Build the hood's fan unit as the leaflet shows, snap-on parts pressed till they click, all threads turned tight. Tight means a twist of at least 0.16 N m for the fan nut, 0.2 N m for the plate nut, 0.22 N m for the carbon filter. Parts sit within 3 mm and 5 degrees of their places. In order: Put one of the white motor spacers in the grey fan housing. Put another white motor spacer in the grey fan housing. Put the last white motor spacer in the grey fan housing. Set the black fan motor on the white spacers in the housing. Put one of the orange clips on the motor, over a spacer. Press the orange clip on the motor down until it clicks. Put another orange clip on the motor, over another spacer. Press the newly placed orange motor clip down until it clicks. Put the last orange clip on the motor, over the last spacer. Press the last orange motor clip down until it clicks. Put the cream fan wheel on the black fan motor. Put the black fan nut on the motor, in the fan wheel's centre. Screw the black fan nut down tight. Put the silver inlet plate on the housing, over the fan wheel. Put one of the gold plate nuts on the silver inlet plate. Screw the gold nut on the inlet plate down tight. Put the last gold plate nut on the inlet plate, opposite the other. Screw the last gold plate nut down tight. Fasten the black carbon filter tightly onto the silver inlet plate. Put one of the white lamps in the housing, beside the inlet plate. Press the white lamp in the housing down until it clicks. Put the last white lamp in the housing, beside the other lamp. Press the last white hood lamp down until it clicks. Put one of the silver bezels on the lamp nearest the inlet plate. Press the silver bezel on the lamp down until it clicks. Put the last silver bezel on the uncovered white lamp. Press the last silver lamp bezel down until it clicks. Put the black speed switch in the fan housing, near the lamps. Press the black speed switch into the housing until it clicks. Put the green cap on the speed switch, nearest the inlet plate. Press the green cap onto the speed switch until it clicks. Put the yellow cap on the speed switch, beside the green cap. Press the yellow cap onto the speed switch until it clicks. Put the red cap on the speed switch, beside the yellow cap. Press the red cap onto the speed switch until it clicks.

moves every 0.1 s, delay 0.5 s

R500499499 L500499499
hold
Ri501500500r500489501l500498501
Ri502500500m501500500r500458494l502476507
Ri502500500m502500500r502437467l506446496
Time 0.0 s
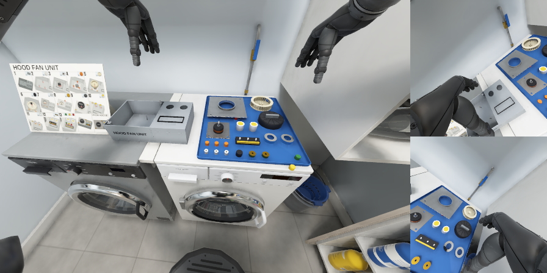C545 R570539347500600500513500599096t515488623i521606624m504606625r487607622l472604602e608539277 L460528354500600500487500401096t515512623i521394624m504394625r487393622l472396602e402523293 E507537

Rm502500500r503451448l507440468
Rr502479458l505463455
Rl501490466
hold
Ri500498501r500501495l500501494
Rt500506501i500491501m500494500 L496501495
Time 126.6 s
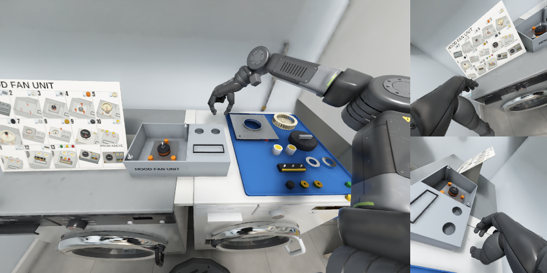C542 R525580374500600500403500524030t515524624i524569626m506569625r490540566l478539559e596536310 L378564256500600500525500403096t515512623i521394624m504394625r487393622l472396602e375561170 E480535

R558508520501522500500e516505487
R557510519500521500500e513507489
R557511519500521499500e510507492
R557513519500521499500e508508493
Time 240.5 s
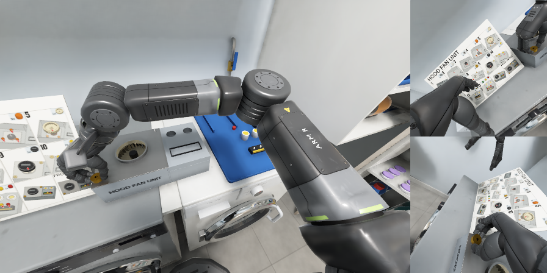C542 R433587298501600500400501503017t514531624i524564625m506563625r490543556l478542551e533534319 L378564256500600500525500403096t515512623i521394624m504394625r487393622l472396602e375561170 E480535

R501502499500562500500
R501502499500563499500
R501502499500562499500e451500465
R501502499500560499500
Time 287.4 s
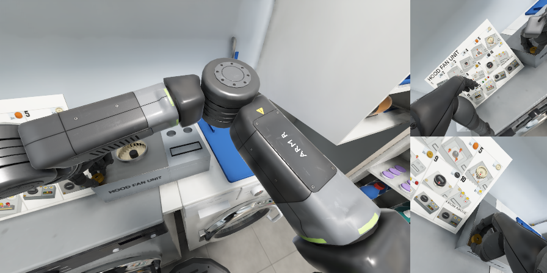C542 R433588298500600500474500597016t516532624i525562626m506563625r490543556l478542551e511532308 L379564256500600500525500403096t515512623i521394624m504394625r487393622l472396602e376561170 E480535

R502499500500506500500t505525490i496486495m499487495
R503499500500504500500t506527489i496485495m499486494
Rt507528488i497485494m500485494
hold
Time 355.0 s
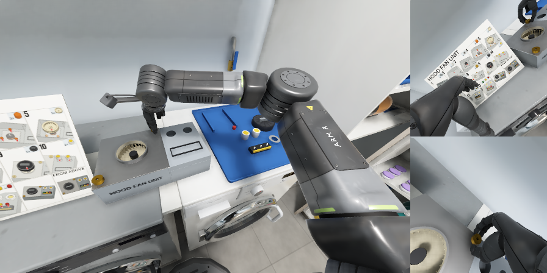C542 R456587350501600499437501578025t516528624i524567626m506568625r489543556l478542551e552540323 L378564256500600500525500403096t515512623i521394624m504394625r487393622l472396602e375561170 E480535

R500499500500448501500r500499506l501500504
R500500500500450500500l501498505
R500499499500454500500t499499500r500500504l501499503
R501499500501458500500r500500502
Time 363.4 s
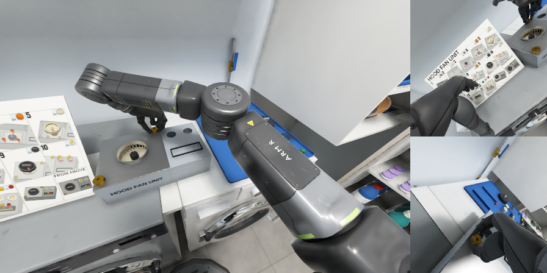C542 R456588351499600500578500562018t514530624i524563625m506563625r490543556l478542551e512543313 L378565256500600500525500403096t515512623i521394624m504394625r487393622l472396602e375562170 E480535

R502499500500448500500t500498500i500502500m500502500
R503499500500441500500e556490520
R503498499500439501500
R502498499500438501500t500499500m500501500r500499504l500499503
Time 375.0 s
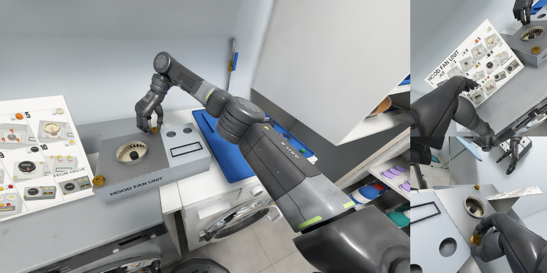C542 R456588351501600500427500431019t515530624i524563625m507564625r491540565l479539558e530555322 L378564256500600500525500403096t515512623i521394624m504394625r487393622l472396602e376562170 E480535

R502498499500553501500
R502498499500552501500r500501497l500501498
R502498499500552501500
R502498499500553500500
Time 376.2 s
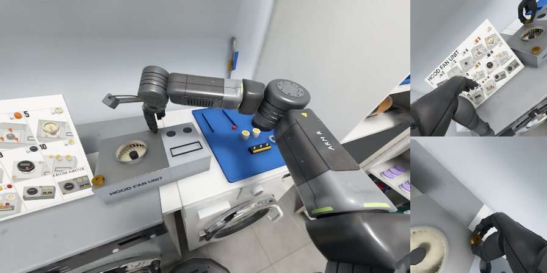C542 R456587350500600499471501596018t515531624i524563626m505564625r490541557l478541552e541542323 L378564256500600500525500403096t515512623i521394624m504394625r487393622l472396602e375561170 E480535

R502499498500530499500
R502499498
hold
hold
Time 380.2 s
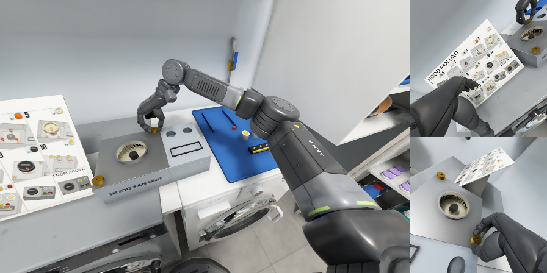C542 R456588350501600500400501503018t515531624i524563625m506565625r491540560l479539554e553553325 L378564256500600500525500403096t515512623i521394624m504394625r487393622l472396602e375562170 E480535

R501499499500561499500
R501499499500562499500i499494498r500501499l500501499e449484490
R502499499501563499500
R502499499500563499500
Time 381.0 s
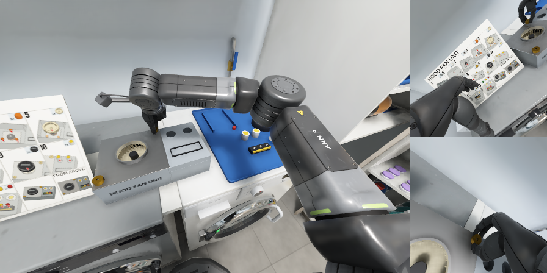C542 R456588350499600499501501600018t515531624i524563625m506565625r490542556l478542551e537540322 L378565256500600500525500403096t515512623i521394624m504394625r487393622l472396602e375562170 E480535

R502499499500499500500t500499500i500501500
R503499499500469500500t500499500i500501499m500502500
R503499500500449500500t500498500i500501499m500503500e546491520
R502499500500439500500m500502500
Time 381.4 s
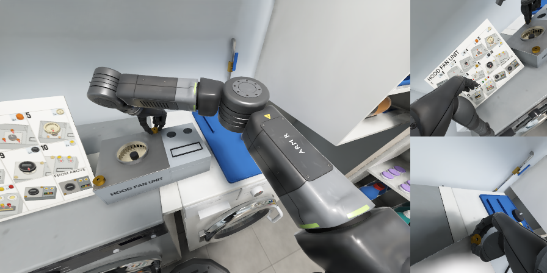C542 R456588350499600500567501574018t516531624i524563625m506564625r490542556l478542551e515542314 L378564256500600500525500403096t515512623i521394624m504394625r487393622l472396602e376562170 E480535

R502498500500438500500i500501500e555494517
R501498500500438501500t500499500i499500500r500500501
R501498500500438501500i500499500
R501499500500437501500l500499501e550514509
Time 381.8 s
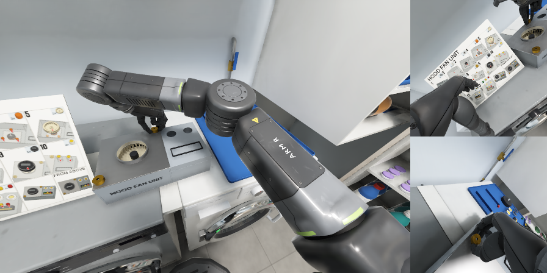C542 R457588350500600500560500580022t516529624i524566625m506566625r490542556l478542551e522540317 L379564256500600500525500403096t515512623i521394624m504394625r487393622l472396602e376561170 E480535

R501498500501439501500r500499502
R501498500500443502500l500499501
R501498500500446501500i499500500l501500501
R501498501500449501500l501500501
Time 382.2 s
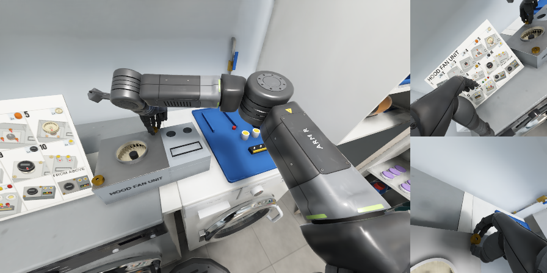C542 R457588350500600499483501599024t516528624i524567625m506567625r490542556l478542551e543541323 L378564256500600500525500403096t515512623i521394624m504394625r487393622l472396602e375561170 E480535

R500498501500451501500
R500499501500450501500l500500501
R500499501500448501500e466521499
R501499500500452501500t499504500i500497500m500497500r500499508l501498507
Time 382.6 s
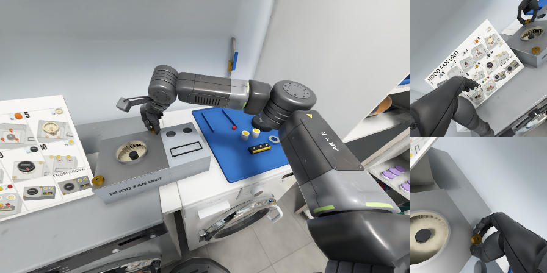C542 R456588350501600499418501557025t516527624i525566625m506567625r490541558l478541552e554548325 L378564256500600500525500403096t515512623i521394624m504394625r487393622l472396602e375562170 E480535

R501500499500469501500t499505500i500495500m500496500l501498507
R501498499500485501500m500496500
R502499499500497500500t500502499i500499500m501500500r500500501
R502499500500506500500t501507498i499498499m500499499r500500499l500501499
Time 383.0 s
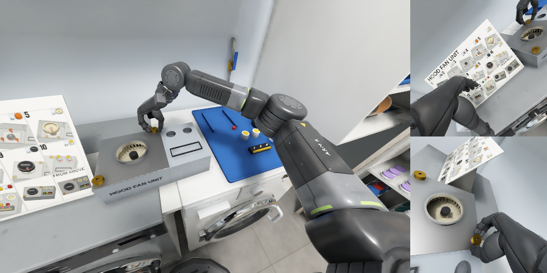C542 R456588350501600500400501494025t516527624i524567625m506567625r490541559l478541553e547556325 L378564256500600500525500403096t515512623i521394624m504394625r487393622l472396602e375562170 E480535

R502499500501525499500t501511496i499496498m500497498r500500497l500500497
R502499500501542499500t502512497i499495498m500496498r500500497l501500497
R502498499500550500500i499494499m500496499r500500497l501500497
R502498498500551501500r500500497e528483500
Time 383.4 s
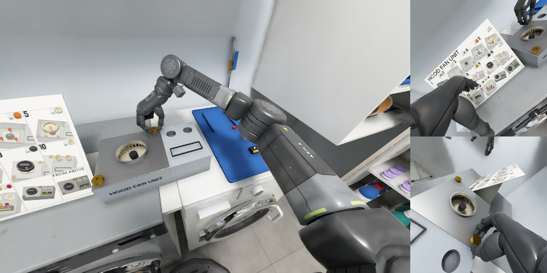C542 R456587350500600499409499458020t515529625i524564626m506564625r490540566l479539560e540557324 L378564255500600500525500403096t515512623i521394624m504394625r487393622l472396602e375561170 E480535

R501498498500551501500r500500497l500500498
R501499498500551501500i499493498r500500497l500500498
R501499498500552501500
R501499499499553500500r500501497l500501498
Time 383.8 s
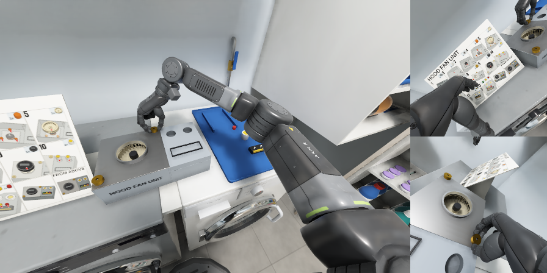C542 R457588350501600500400501494018t514531624i524565625m506564624r490540563l479539557e551557325 L378564255500600500525500403096t515512623i521394624m504394625r487393622l472396602e375561170 E480535

R501499499499554500500e468482496
R501499499500555500500
R501499499500554499500t505510497m500495498r499501499l500501499
R500498499500555499500e450490488
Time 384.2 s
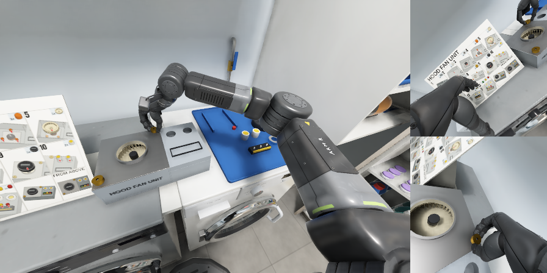C542 R456588350500600500418500557018t514531624i524564626m506564625r490540560l479539554e554549325 L378564256500600500525500403096t515512623i521394624m504394625r487393622l472396602e375562170 E480535

R501499499499555499500
R502499499500550499500t504506499i499496499m500497499r500501499l500501499e452489482
R501499498500534500500t505508498i499495498
R500498499500516500500t506509498r500501499
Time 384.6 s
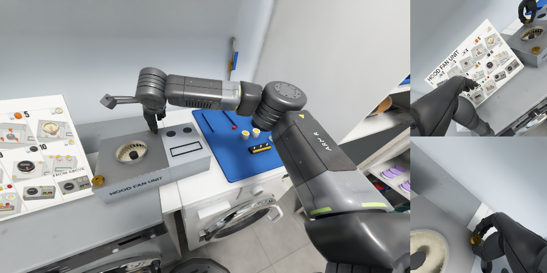C542 R456588350499600500475500597018t512531624i524564625m506564625r490541557l479540552e541544323 L378564256500600500525500403096t515512623i521394624m504394625r487393622l472396602e375561170 E480535

Rt507511497i498493498r500501499
hold
hold
Rt503505499i499496499m500499500
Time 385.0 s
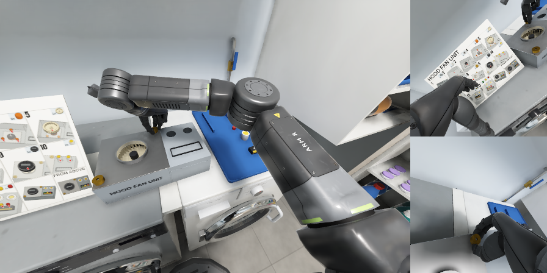C542 R457588350500600500542500591018t513531624i524564625m506563624r490542557l478542551e524541318 L378564256500600500525500403096t515512623i521394624m504394625r487393622l472396602e375561170 E480535

Rt499500500i501500500m500499500
Rt499499500i500501500m500501500
Rt499499500i500502500m500502500
Rt500498500i500502500m500502500
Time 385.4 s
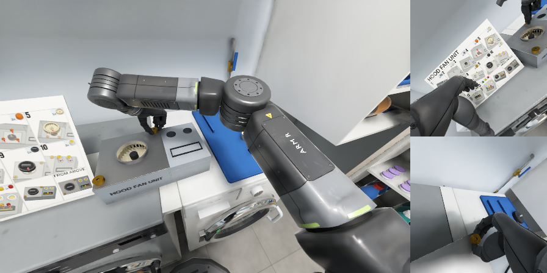C542 R456588350500600500548500588019t514531624i524565625m506563624r490543556l478542551e523541318 L378564256500600500525500403096t515512623i521394624m504394625r487393622l472396602e375562170 E480535

Rt500498500i500502500m500502500
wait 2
Rt501498500m500501500r500498504l500498504
Rm500501500r500499503l500499503
R501499499500496500500t501499500m500501500r500498506l501498505
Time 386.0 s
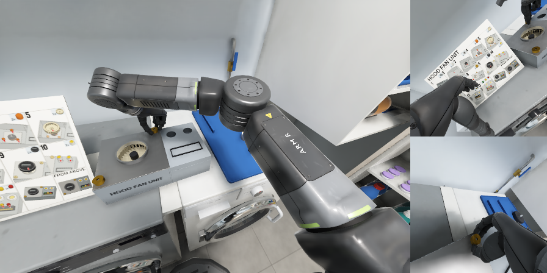C542 R456588350500600500548500588025t513527624i524568626m506566625r490543556l478542551e523541318 L378564256500600500525500403096t515512623i521394624m504394625r487393622l472396602e375562170 E480535

R501500500500488500500t501500500r500499504l500500503
R501500500500474500500t501500500l500500503e523497508
R501500500500457500500r500500502l500500502
R502499499500444500500r500500502e550501514
R502498499500439501500r500500502l501500501
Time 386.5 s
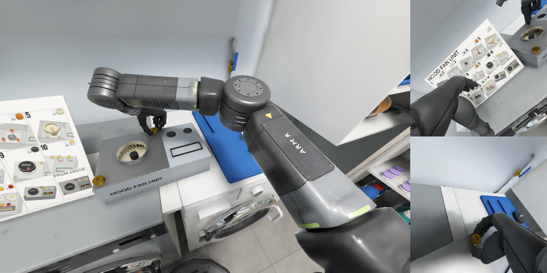C542 R456588350500600500547500588028t514525624i524568626m506568625r490541560l478540555e523541318 L378564256500600500525500403096t515512623i521394624m504394625r487393622l472396602e375562170 E480535

R502498499500440501500r500500502l501500501e549510509
R502499499500442501500r500500502
R501499500501450501500l500499501
R501499500501470502500
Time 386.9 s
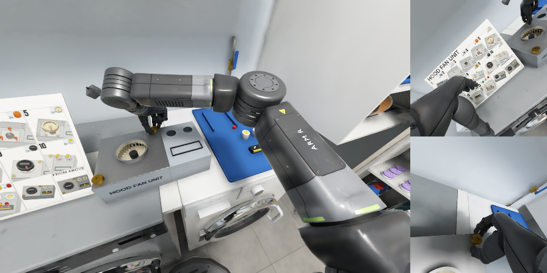C543 R456588350500600500499500600028t515526624i524568626m506568625r490540564l478540558e537540321 L379563255500600500525500403096t515512623i521394624m504394625r487393622l472396602e375561170 E480535

R501498500500489501500
hold
hold
R501500500
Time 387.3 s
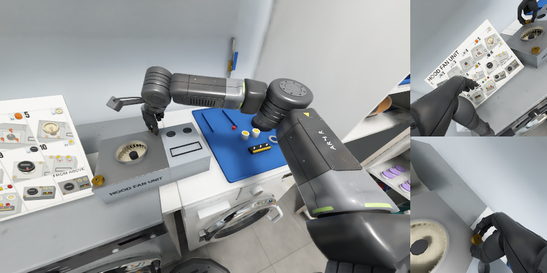C542 R456588350501600500430501572028t515526624i524568626m506568625r490540566l479539559e552545325 L378564256500600500525500403096t515512623i521394624m504394625r487393622l472396602e375561170 E480535

R501500500t500502500i500497500m500498500
Rt500505500i500494500m500496500
R501499500500499500500m500496500
Rt500504500i499495500m500501500
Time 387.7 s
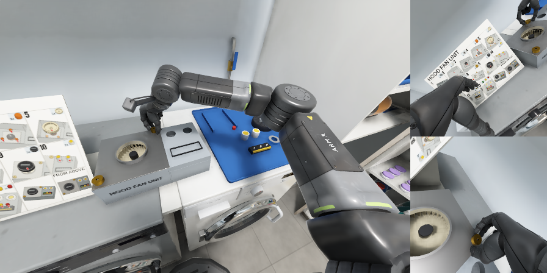C542 R456588350500600500423500564028t515526624i524568626m506568625r490540566l478539559e554547325 L378564256500600500525500403096t515512623i521394624m504394625r487393622l472396602e375562170 E480535

R501499499500500500500t500500499i499498500m500499500
Rt501512497i499493498m500494498r500500499l500500499
R501499499500501500500t502521493i498488496m500489496r500500497l501500497
R501499499500504500500t502519494i498490496m500491496
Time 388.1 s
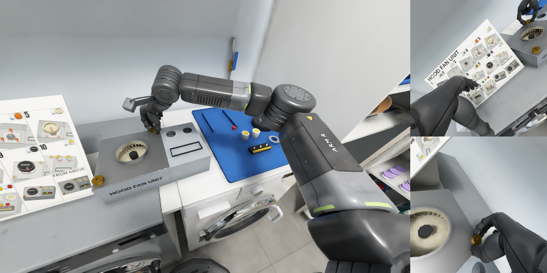C542 R456588350500600500423500564021t515529624i524564626m506565625r490540566l478539559e554547325 L378564256500600500525500403096t515512623i521394624m504394625r487393622l472396602e375561170 E480535

R501498499500506501500t502521493i498489496m499490496r500500497l501501497
R501498500500508501500r500500497
R502498500500508500500r500500497l500500498e497493499
R501498500500508500500t504521492r500500497l500500498
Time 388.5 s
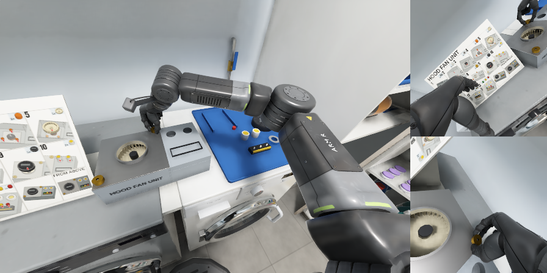C542 R456588350500600500423500564018t515531624i524562626m506564625r490540565l479539558e553547325 L378564256500600500525500403096t515512623i521394624m504394625r487393622l472396602e375561170 E480535

R501498500500508500500t505524491i497488496m500489496r500500497l500500498
R501498500500509500500t506527489i497486495m500488495l500501498
R501498500501509500500t506529487i497485494m500487494r500501498l500501498
R501499500501508500500
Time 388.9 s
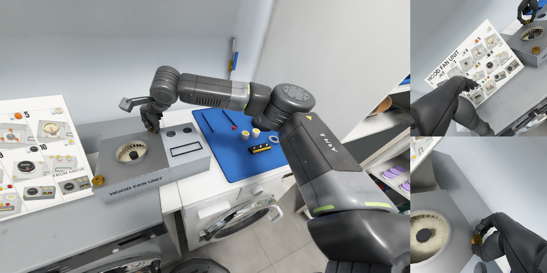C542 R456588350500600500430500571017t514531624i524562625m506564625r490540561l479540555e552546325 L378564256500600500525500403096t515512623i521394624m504394625r487393622l472396602e375561170 E480535

R501498500500508500500t507529488l500501499
R502498500500508500500m500486494r499501499l500501499
R502498500500509500500
R502498500500509500500
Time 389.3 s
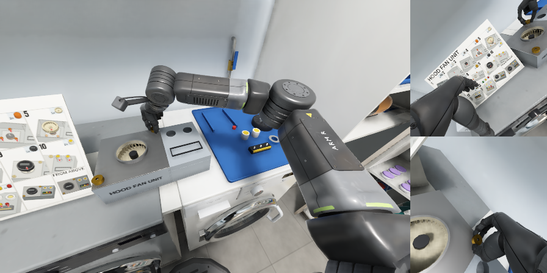C542 R456588350500600500438500578016t513532624i524562625m506564625r490540558l479540552e551544324 L378564256500600500525500403096t515512623i521394624m504394625r487393622l472396602e375561170 E480535

R501498500500509500500t508528488r500502499
R501498500500508500500
R502498500500508500500
R502498500500508500500t509528488
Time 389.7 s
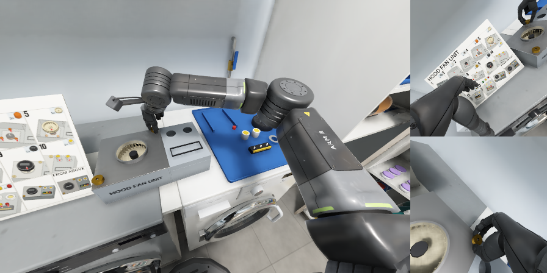C542 R456588350500600500446500584016t512532623i524561625m506564625r490541557l478542551e549543324 L378564256500600500525500403096t515512623i521394624m504394625r487393622l472396602e375561170 E480535

R501499500500509500500
R502498500500509500500
R502498499500509500500t510529488
R502499500500509500500
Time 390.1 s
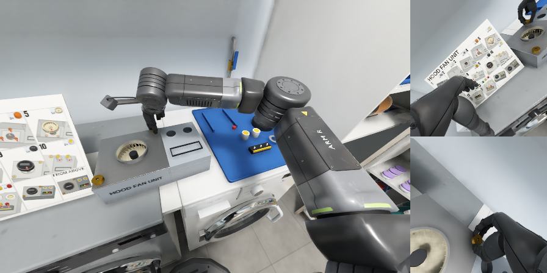C542 R456588350500600500456500590016t512532623i525561625m507564625r490543556l478542551e547542324 L378564256500600500525500403096t515512623i521394624m504394625r487393622l472396602e375561170 E480535

R501499499500509500500
R502498499500508500500e492493497
R502498499500508500500
R502498500500509500500t511528488
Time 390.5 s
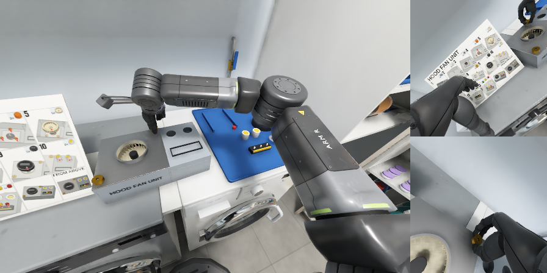C542 R456588350500600500466500594016t512532623i525561625m507564625r490543556l478542551e545542323 L378564256500600500525500403096t515512623i521394624m504394625r487393622l472396602e375561170 E480535

R502499499500509500500
R501499499500509500500
R502499499500509500500
R502498499500509500500t512528488
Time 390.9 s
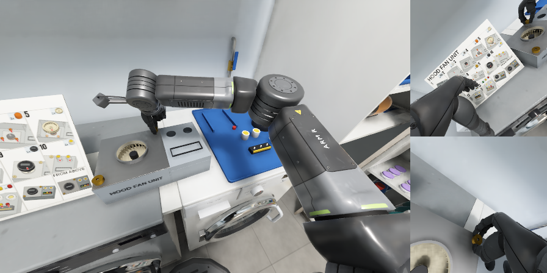C542 R456589350500600500476500597016t512532623i525561625m507564625r490543556l478542551e542541323 L378565256500600500525500403096t515512623i521394624m504394625r487393622l472396602e375562170 E480535

R502498499500508500500
R501499499500506500500
hold
Rt514528487
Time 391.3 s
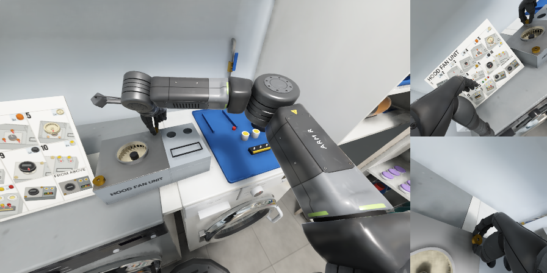C542 R456589350499600500487500599016t512532623i525561625m507564625r490543556l478542551e539541322 L378565256500600500525500403096t515512623i521394624m504394625r487393622l472396602e375562170 E480535

hold
hold
R502498499500503500500t514529487i496484494m498485493
R502498499500506500500
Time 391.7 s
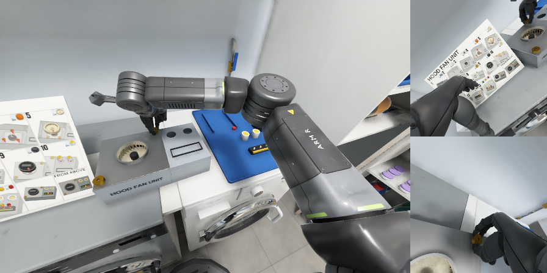C542 R456589350500600500494500600016t512532623i525562625m507564625r490543556l478542551e537540322 L378565256500600500525500403096t515512623i521394624m504394625r487393622l472396602e375562170 E480535

R501498500500508500500
R501498500500509500500
R502498500500509500500
R502499500500509500500
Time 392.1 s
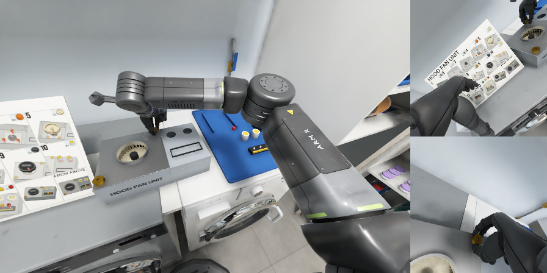C542 R456589350500600500495500600016t513532623i525562625m506564625r490543556l478542551e537540322 L378565256500600500525500403096t515512623i521394624m504394625r487393622l472396602e375562170 E480535

R503499499500508500500t500524490i496483493m501483492
R504498495500508500500t490509497i498487495m501487495
R503498494500508500500t490506498
R502498494499507499500t489503499i499488496m500490496
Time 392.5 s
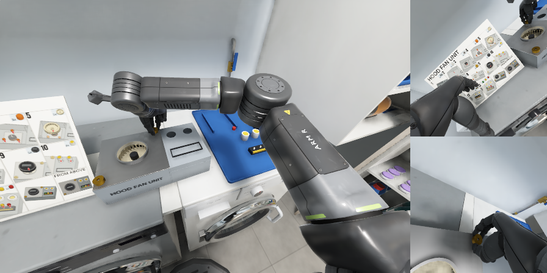C542 R455589351499600500506500600002t528544619i524559624m504563624r490543556l478542551e535540321 L378565256500600500525500403096t515512623i521394624m504394625r487393622l472396602e376562170 E480535

R502499494499507499500t489499501i498490497m500492497
R503499494499507500500t488495503i499493498m500494498
R503499493499507500500t488492505i499495499m500496499
R503500493499507500500t487489505i499497499m500497499
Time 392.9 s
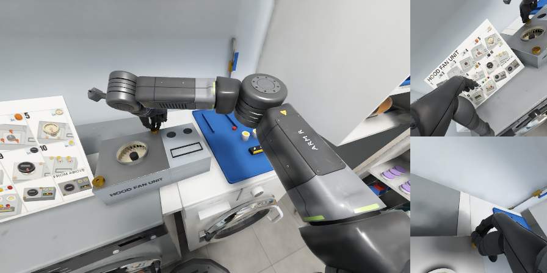C542 R456589351499600501516499599000t529553616i524558624m506559624r490543556l478542551e532540320 L379565255500600500525500403096t515512623i521394624m504394625r487393622l472396602e376562169 E480535

Rt487488505i499498500m500497499
R503501494t487487506m500497499r500499501l501500501
Rt487486506i500498500r500499503l501499502
Rt487485506m500497499r500499504l501499503
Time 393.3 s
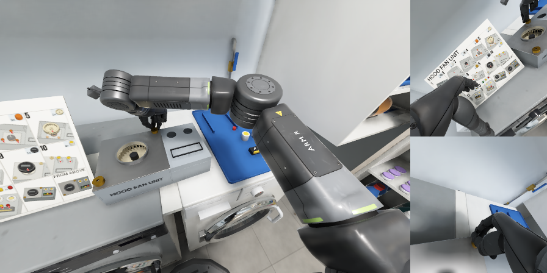C542 R456588351499600501526500597000t529551618i524557625m506561625r490543556l478542551e530540319 L379565255500600500525500403096t515512623i521394624m504394625r487393622l472396602e376562169 E480535

Ri500498499l500499503
Rt488484505i500499499m500498498
Rt490480506i500504500m500501499r500500502l500500502
Rt489476506i500508500m500504499l500500503
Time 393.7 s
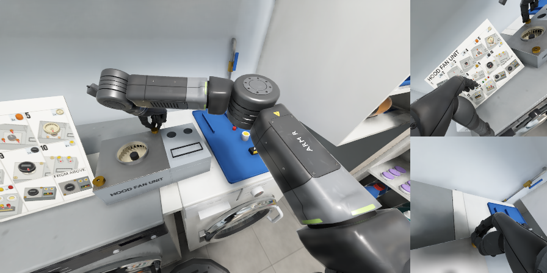C542 R456588351499600501530500595000t528551618i524558626m506562626r490542557l479541552e529540319 L379565256500600500525500403096t515512623i521394624m504394625r487393622l472396602e376562169 E480535

Rt489476506i500509500m500505500r500500502
Rt488475506m500504500r500500502
Rt486481503r500500502l500500502
Rt494495500r500500502
Rt499502499
